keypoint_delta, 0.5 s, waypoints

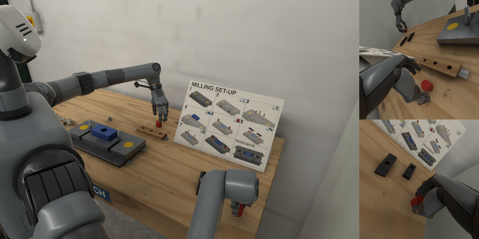R 194 592 501, 1 100 0, 49 0 87, 25, tips 17 26 123, 25 67 124, 6 68 124, -13 40 62. L -97 575 1059, 0 100 0, -50 0 86, 71, tips 17 -3 124, 28 -90 125, 6 -90 125, -13 -41 67. Base. Camera 637, 1 49 87, 100 -2 0

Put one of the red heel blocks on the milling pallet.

R439435548511499513490499490t501512497i500495499m500494498r500501496 L499500500503500496499500504t500500500i500500500m500500500r500500499 B500500500
